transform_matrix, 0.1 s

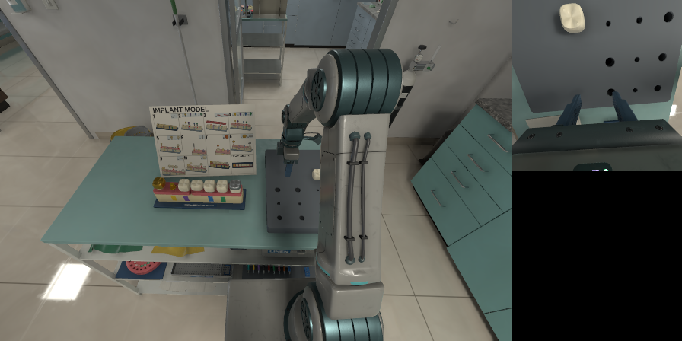R 551 22 135, -1 0 -100, -100 3 1, 54. Base. Camera 2 149 736, 66 -1 -75, -2 -100 0
matrix: -0.029 -1.000 -0.008 0.551 -1.000 0.029 0.004 0.022 -0.004 0.009 -1.000 0.135; gripper: 0.054
base: 0.000 0.000 0.000

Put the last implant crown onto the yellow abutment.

matrix: -0.021 -1.000 -0.008 0.562 -1.000 0.021 0.004 -0.034 -0.004 0.008 -1.000 0.135
